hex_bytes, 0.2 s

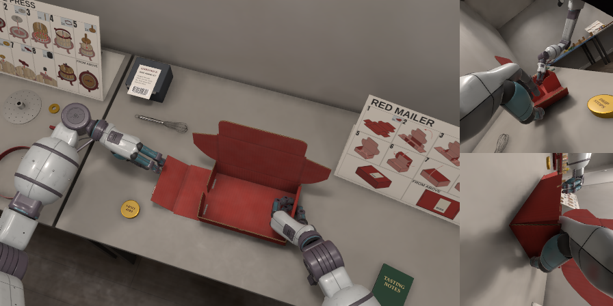R 144 1367 382, 28 67 69, -92 0 38, 9, tips 21 41 153, 30 69 155, 6 72 155. L -279 1312 501, 55 80 -22, -74 59 31, 32, tips 22 -31 153, 30 -84 154, 6 -84 154. Base. Camera 2194, -3 92 38, 100 3 0

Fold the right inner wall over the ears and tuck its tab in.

800800800800800800FFF80A8A17D37FB7D67DE80D7C37E6800800800800800800BA1800800800800800800800800800800800800
